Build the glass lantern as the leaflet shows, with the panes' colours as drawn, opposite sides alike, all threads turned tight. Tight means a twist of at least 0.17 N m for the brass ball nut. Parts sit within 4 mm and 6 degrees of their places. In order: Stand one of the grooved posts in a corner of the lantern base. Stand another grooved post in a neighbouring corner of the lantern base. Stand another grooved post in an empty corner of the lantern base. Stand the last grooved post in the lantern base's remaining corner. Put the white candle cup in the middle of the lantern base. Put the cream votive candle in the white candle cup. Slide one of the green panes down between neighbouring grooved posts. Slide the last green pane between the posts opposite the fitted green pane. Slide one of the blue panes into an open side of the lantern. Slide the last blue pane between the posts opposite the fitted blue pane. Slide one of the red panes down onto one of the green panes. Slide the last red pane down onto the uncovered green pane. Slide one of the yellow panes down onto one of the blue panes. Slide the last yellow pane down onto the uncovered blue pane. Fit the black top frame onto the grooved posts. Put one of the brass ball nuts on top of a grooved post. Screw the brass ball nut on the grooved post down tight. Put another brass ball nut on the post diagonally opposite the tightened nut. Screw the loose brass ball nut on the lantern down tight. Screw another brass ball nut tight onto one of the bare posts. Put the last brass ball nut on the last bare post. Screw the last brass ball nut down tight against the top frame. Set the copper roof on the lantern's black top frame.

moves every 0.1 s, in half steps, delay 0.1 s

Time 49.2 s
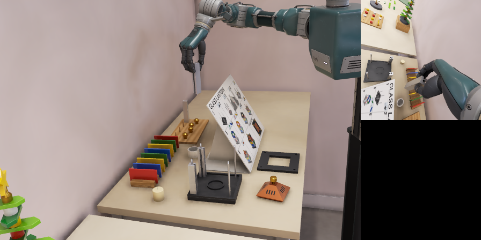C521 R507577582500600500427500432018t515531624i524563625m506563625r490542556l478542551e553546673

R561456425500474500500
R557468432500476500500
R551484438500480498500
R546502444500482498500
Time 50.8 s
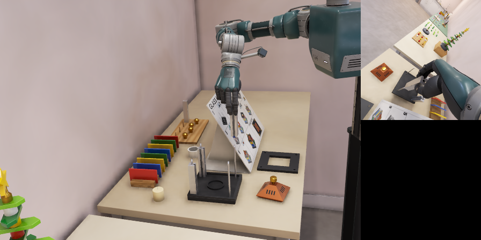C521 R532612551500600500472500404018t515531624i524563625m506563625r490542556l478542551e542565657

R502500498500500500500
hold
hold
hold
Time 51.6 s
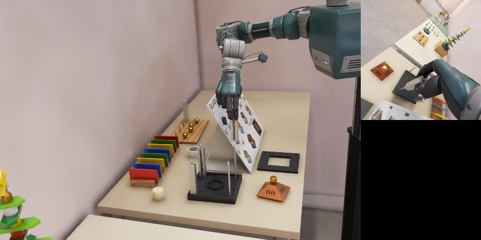C521 R532614551499600500472500404018t515531624i524563625m506563625r490542556l478542551e542566657

R504508496
hold
R502500498
hold
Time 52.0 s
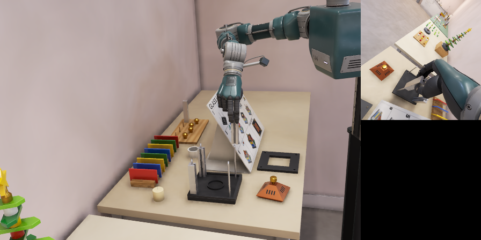C521 R533617551498600500473499404018t515531624i524563625m506563625r490542556l478542551e542567657

Rt502511497i500495498m499494497r500501500
hold
hold
hold
R502504498
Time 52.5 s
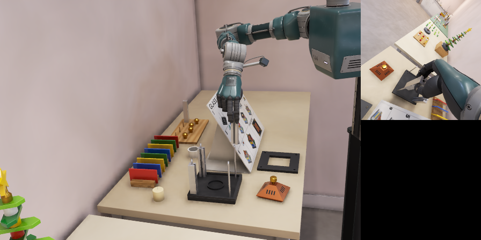C521 R533617551498600500473499404018t516530624i524563625m506562625r490543556l478542551e542567657

R500510498
R500514498
R502512498
hold
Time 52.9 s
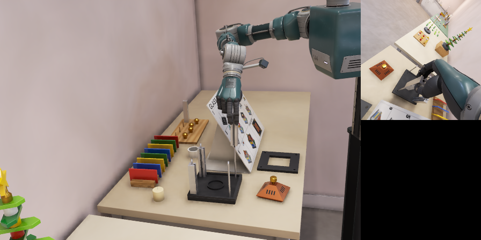C521 R532619551498600500473499404018t516530624i524563625m506562625r490543556l478542551e543569657

R504506498
hold
hold
R502498500
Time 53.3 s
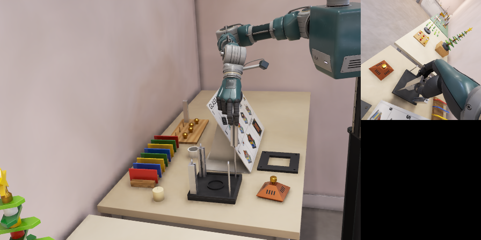C521 R532619551497600499473499404017t516530624i524563625m506562624r490543556l478542551e543569657

R504492500
R504488500500498500500
R504486500
R502490498500498500500t500512497m500496499
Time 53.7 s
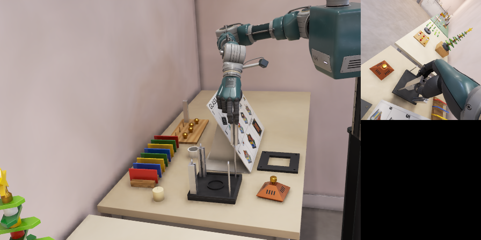C521 R532617551498600500474499403018t516530624i524563625m506562625r490543556l478542551e543568657

hold
hold
hold
hold
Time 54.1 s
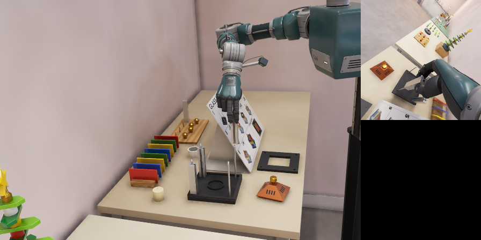C521 R532617551498600500474499403018t515531624i524563625m506563625r490543556l478542551e542567657

R502504498
R502510498
R502514498
R502512496
hold
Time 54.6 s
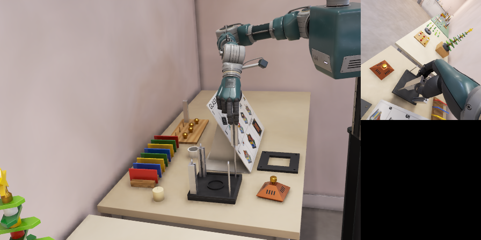C521 R532619551498600499474499403018t515531624i524563625m506563625r490543556l478542551e543569657

R502502498
hold
hold
R502516498
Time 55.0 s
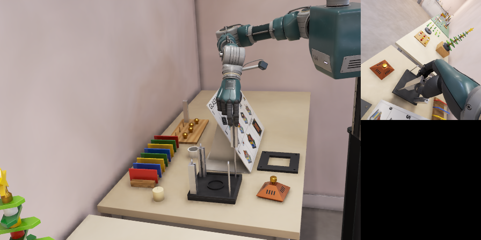C521 R532619551498600500474499403018t515531624i524563625m506563625r490543556l478542551e543569657

R502536498
R504560498e504524496
R504576498502498500500e506534496
R502586498e508542494
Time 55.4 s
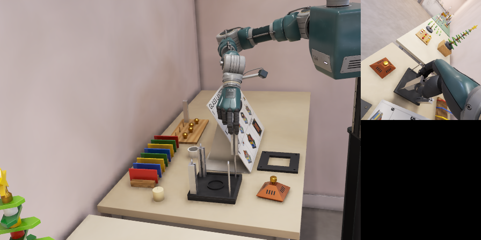C521 R532631551498600500475500403018t515531624i524563625m506563625r490543556l478542551e544574656

R502586498e512544495
R504570498i499495499m500494497e510536494
R504548498
R504524498
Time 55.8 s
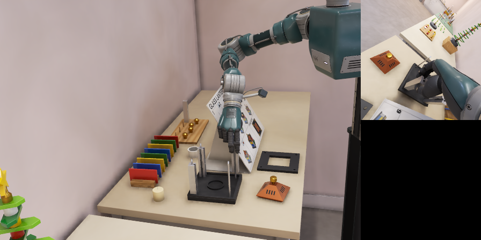C521 R532647551498600501475500403018t515531624i524563625m506563625r490543556l478542551e545582655

hold
hold
hold
R500502498500500504500
R498508496498500506500
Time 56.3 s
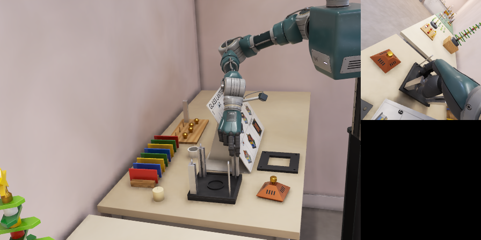C521 R532648551498600500475500403018t515530624i524563625m506563625r490543556l478542551e546583655

R500512496
R500512498
R504508498502500496500
R506504500504500492500
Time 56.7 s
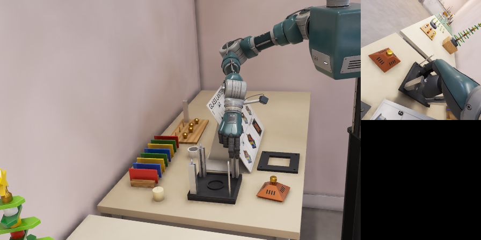C521 R532650551496600500475499403018t515530625i524563625m506563625r490543556l478542551e546585654

R504502500502500496500
R504504498500500502500
hold
R502500498
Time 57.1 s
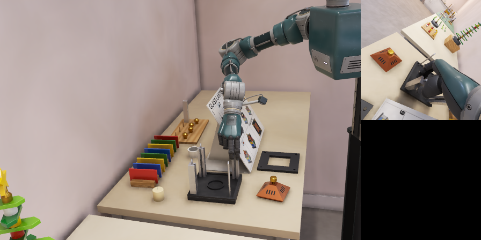C521 R532651551498600501475500403018t515530625i524563625m506563625r490543556l478542551e546585654

hold
hold
hold
Rt501509497i499496499m500496499
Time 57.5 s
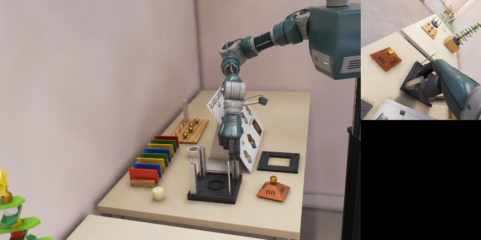C521 R532651551498600501475500403018t515530625i524563625m506563625r490543556l478542551e546585654

Rt500503500i500499500m500499500
Rt500499500i500501500m500501500
Rt500499500i500501500
Rt500498500i500502500m500502500
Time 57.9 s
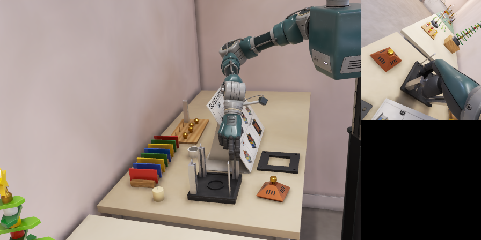C521 R532651551498600501475500403021t515529625i524565625m506564625r490543556l478542551e546585654

Rt500498500i500503500m500502500
Rt500494500i500506500m500506500r500499501l500499501
Rt500492500i500507500m500507500r500498504l500500503
Rm500506500l500499504
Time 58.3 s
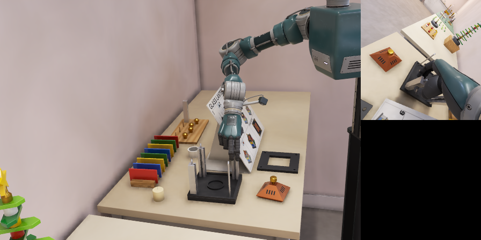C521 R532651551498600501475500403032t515523625i524571625m506570625r490542558l478542552e546585654

Rr500499507l501497504
Rt500499500l501497504
Rr500500504l501499504
Rr500500502
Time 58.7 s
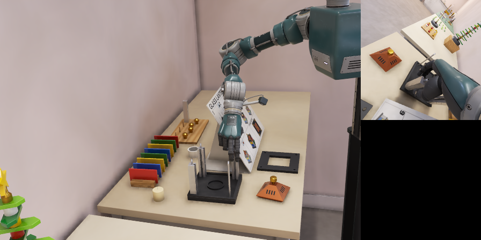C521 R532651551498600501475500403038t515520625i524573625m506573625r490540564l479539557e546585654

hold
Rl500500501
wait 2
R504482498
R504462498
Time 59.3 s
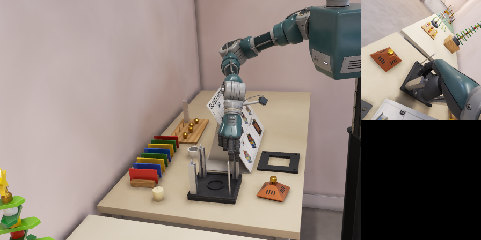C521 R532650551498600501475500403038t515520625i524573625m506573625r490540566l479539560e546584654

R502442498
R502428498
R502416500500502500500e488450505
R502406500500504500500
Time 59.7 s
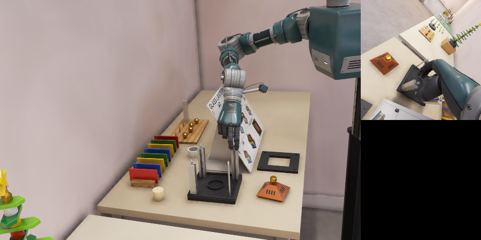C521 R532635551497600501475500403038t515520625i524573625m506573625r490540566l479539560e544577656

R500394502500510498500
R498388508500516498500
R493392514500520500500
R491402518502520500500
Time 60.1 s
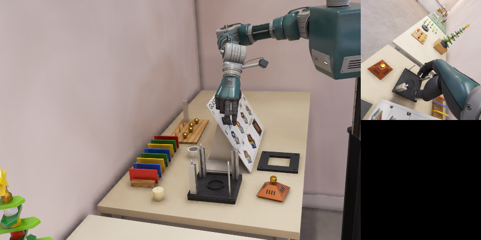C521 R531612553498600500464499407038t515520625i524573625m506573625r490540566l479539560e543565658

R487412521502520500500
R483422527500522500500e509452518
R479438533500520500500
R476450537500518500500
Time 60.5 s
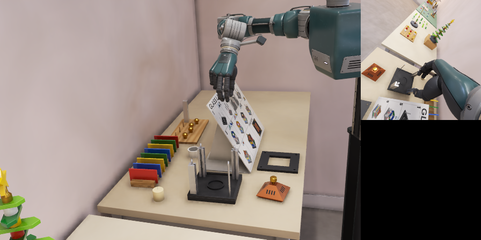C521 R528597558498600501452500412038t515520625i524573625m506573625r490540566l479539560e544558661

R472464543500518498500
R468478547500518498500
R464494554502518500500
R461506560502520500500
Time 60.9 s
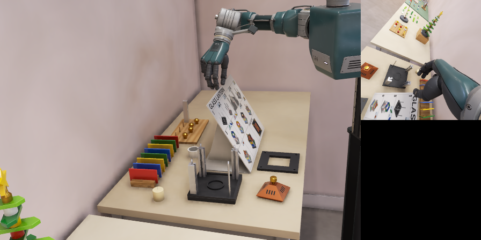C521 R520591570499600501439500420038t515520625i524573625m506573625r490540566l479539560e550554669

R455518568500524500500
R449530578500526500500e546510548
R444540590500530500500e552508550
R444542600500534500500
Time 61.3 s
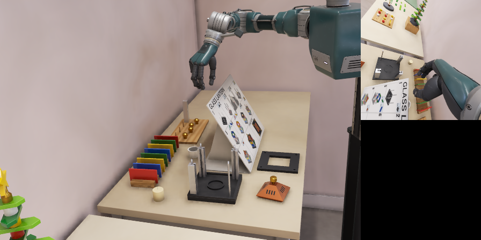C521 R509597587500600501425500434038t515520625i524573625m506573625r490540566l479539560e559556679

R449544606500536502500
R455544610500536502500
R461546614500534500500
R467546617500534500500
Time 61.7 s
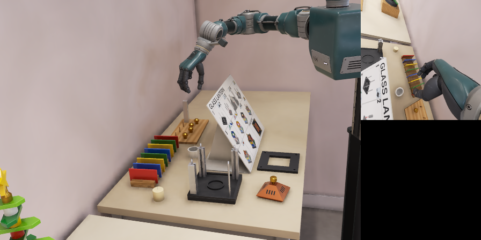C521 R498606611500600500411500455038t515520625i524573625m506573625r490540566l479539560e571559688

R473546617500536500500
R477546619500536500500e549498524
R481544619502536500500e547496522
R485544619502534502500e541496518
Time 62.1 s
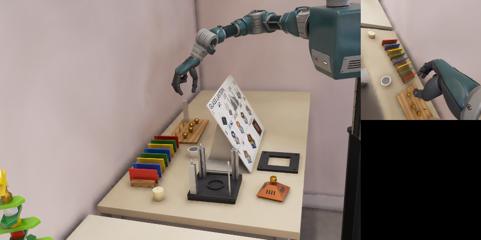C521 R493616637500600500402500480038t515520625i524573625m506573625r490540566l479539560e582559693

R489546620500534502500
R491544622500536500500
R495544622500536500500
R497544622500532502500
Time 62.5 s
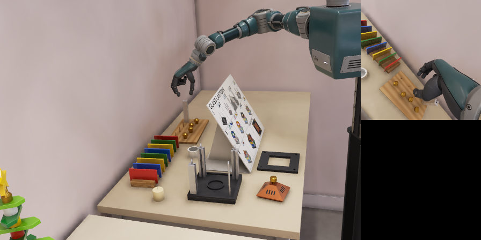C521 R490625660501600500400501503038t515520625i524573625m506573625r490540566l479539560e587559695

R499544620500528502500
R501542616500524500500
R502536602502518500500
R502530584502510500500
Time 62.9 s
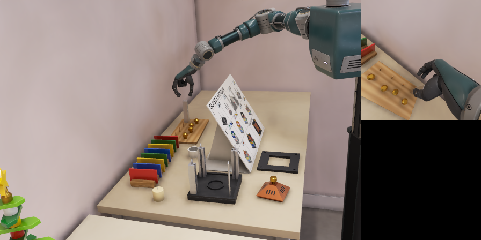C521 R490636689500600500403500523038t515520625i524573625m506573625r490540566l479539560e592560697

R503520560
R502514540500502502500
R503506518
R504500504502502500500
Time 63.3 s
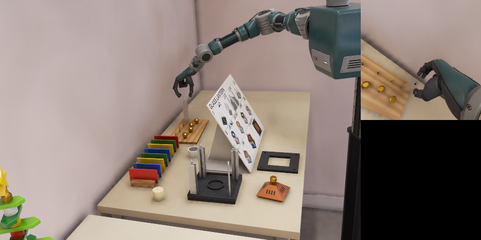C521 R490639699500600499403500525038t515520625i524573625m506573625r490540566l479539560e592560697

hold
hold
hold
R500514496500498500500
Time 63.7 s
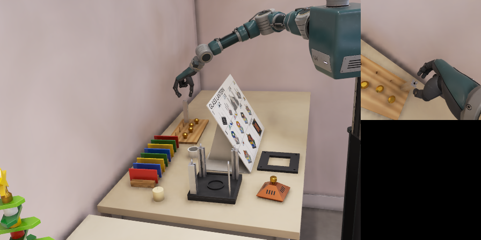C521 R490639699500600500403500526038t515520625i524573625m506573625r490540566l479539560e592560697

R500532496
R500546496500496500500
R500548498
R502540496
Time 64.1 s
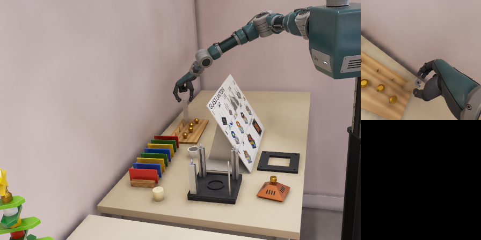C521 R490648699500600500403500524038t515520625i524573625m506573625r490540566l479539560e588563695

R502528496
R504514496
Re492496498
hold
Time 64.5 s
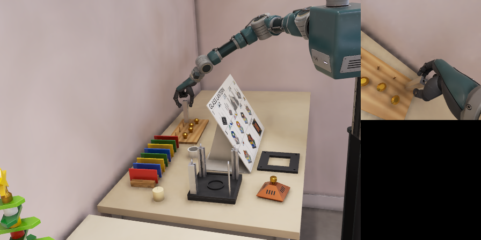C521 R490652699500600500403500524038t515520625i524573625m506573625r490540566l479539560e587564695

hold
hold
Rt500504500i500497500m500497500
Rt500507500i500495500m500495500
Ri500495500m500495500
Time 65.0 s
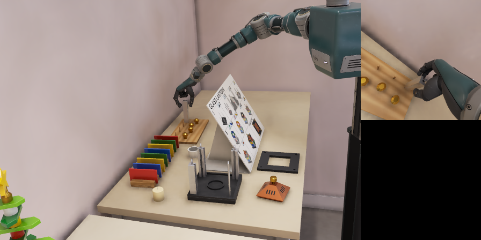C521 R490652699500600500403500524034t515522625i524571625m506571625r490540566l479539560e587564695

Rt500506500i500495500m500495500
Rt500506500i500495500m500495500
Rt500505500i500495500m500495500
Rt500506500i500495500m500495500
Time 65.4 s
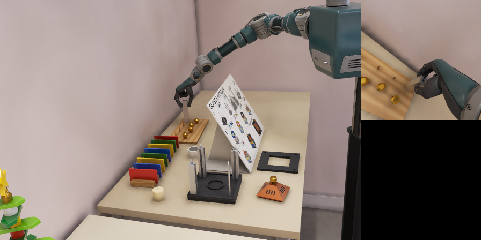C521 R490652699500600500403500524022t515529625i524565625m506566625r490540566l479539560e587564695

Rt500503499i499499500m500499500
Rt501507498i499498499m500499499l500500499
Rt501512496i499496498m500497498r500500497l500500497
Rt501513496i499494498m500495498l501500497
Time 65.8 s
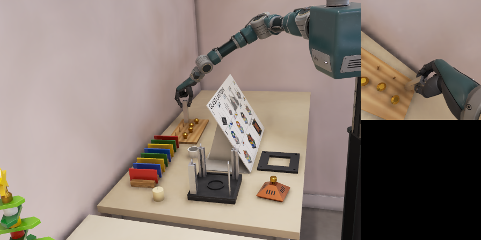C521 R490652699500600500403500524019t515531625i524564626m506564625r490540565l479539559e587564695

Ri499493498r500500497
Rm500494498r500500497l501501498
Rt501511497l501501498
Rr500500497l500500498
R502496498r500500497l500500498
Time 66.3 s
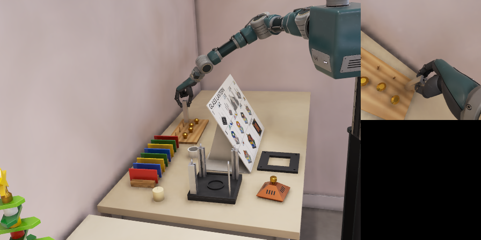C521 R490652699500600500403500524018t515531624i524564625m507564625r490540561l479540555e587564695

R502484498
R502468496r500501498l500501498
R502452496
R504444494
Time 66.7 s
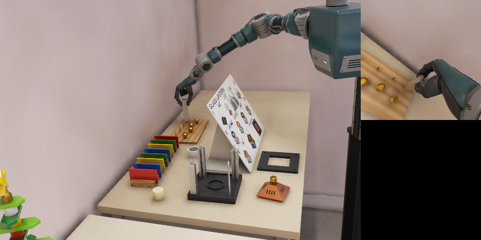C521 R490648699500600500403500524018t515531624i524564625m507564625r491541558l479540552e589562696

R505446486r499501499l500501499
R503456472
R504466452
R505474434r500501499
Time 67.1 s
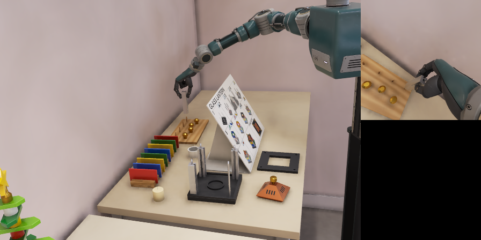C521 R490639696500600500403500524018t515531624i524564625m507564625r490542557l478541551e591560697

R506482418500498500500
R504488410
R504494416
R505496428
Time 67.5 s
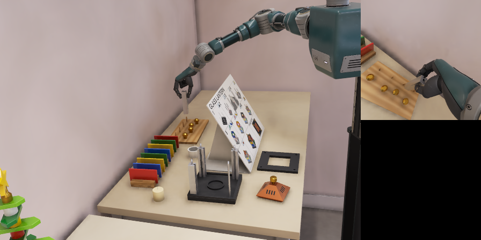C521 R490635680500600500403500523018t515531624i524564625m507564625r490542556l478541551e590560696

R504498446
R504498462498500500500
R505498482
R504498492
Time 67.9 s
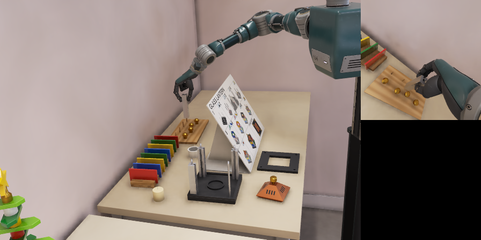C521 R490635669500600500403500523018t515531624i524564625m507564625r490542556l478541551e588561695

hold
hold
R502494498e498492500
R502480498e498478500
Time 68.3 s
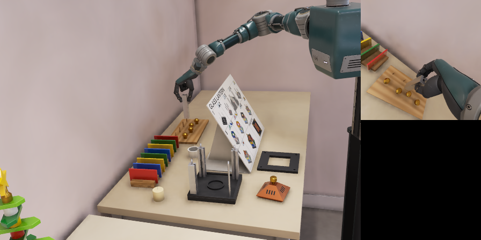C521 R491635668500600499403500523018t515531624i524564625m507564625r490542556l478541551e588561695

R502462498e498464500
R502450498e500458500
R502448498e502458500
R502454498e500458500
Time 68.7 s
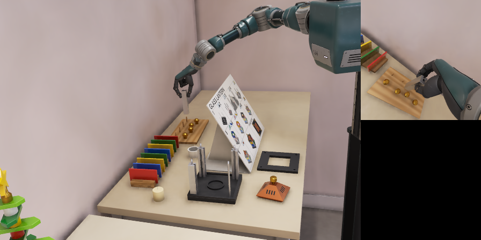C521 R490627668500600499403500523018t515531624i524564625m507564625r490542556l478541551e588552695

R504470498e498462500
R502484498
hold
hold
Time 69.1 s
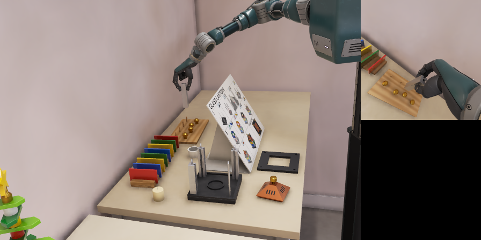C521 R491622668500600499403500523018t515531624i524564625m507564625r490542556l478541551e587547695

hold
hold
B501501504
B502504516
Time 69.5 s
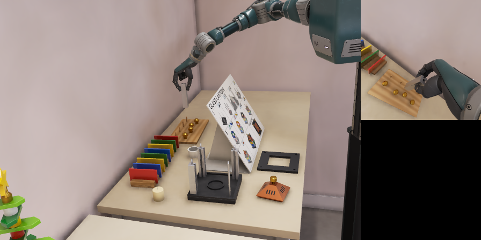C521 R490622668500600499403500523018t515531624i524564625m507564625r490542556l478541551e587547695

B505507533
B507510548
B508512560
B509514568
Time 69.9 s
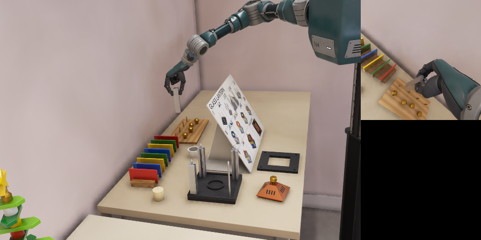C521 R478622644500600499401500510018t515531624i524564625m507564625r490542556l478541551e570548684

B510514572
B510514570
B508514566
B507512558
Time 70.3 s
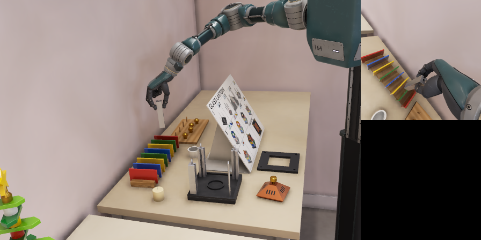C521 R463622604500600500401500490018t515531624i524564625m507564625r490542556l478541551e546547662

B506509547
Ri500494499m499494497 B505506532
B502503515
hold
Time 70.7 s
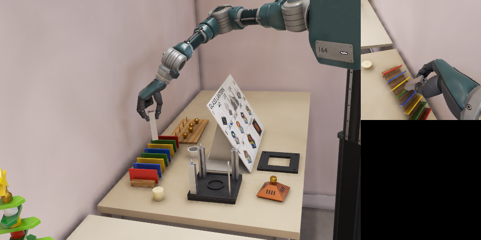C521 R460622582500600500402500479018t515531624i524564626m506564625r490542556l478541551e536547649

hold
hold
hold
hold
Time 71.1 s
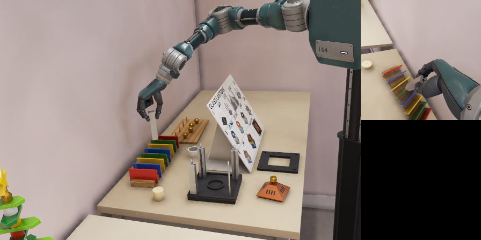C521 R460622584500600499402500480018t515531624i525564626m506564625r490542556l478541551e536547649

hold
hold
hold
R506478497
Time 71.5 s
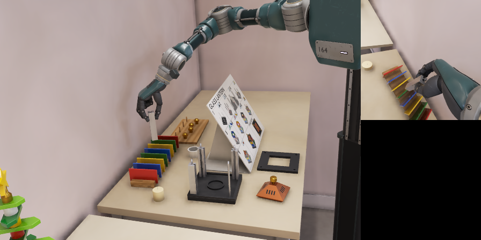C521 R460622583500600500402500480018t515531624i525564626m506564625r490542556l478541551e536547649

R511460492500502500500
R522448480500506500500
R536446467500508500500
R550454452500510500500
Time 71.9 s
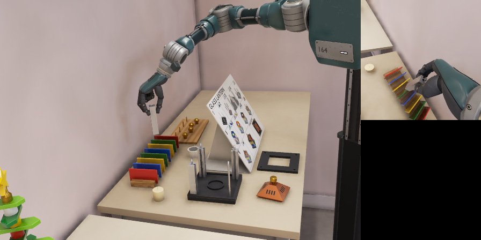C521 R464612579500600499401500483018t515531624i525564626m506564625r490542556l478541551e537546650

R563468440500514500500
R578482426501518498500
R590492414503522499500
R597500406503522499500e448514436
